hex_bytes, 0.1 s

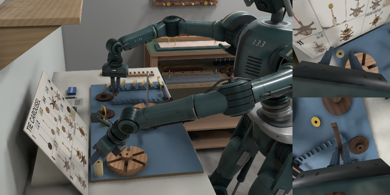R -136 683 1461, -1 100 0, -99 -1 14, 11. L -152 669 927, -52 80 30, 51 1 86, 48. Base. Camera 756, 0 44 90, 100 -1 0

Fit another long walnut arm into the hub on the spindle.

8327D77887FF7F38ABFFF8008008008008008008F4800800800
